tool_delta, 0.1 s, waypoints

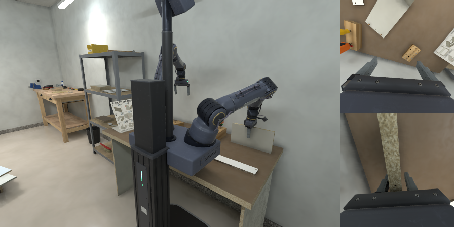R 577 505 1169, 0 100 0, -67 0 -74, 40. L 100 242 1478, 6 99 12, -88 -1 48, 110. Base. Camera 597, 0 27 96, 100 1 0

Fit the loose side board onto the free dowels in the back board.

R500500499500500500460 L500500500500500500500 B500499501
